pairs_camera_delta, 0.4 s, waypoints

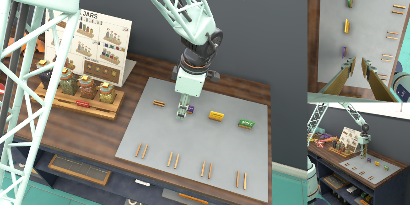R 109 33 904, -6 62 78, -28 75 -61, 26. Base. Camera 1656, 4 -62 -78

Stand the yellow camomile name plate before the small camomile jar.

position x=+154 y=-16 z=+38 rotation rx=+0.0 ry=+1.2 rz=-0.3 | base forward=+0 left=+0 turn_left=+0.0
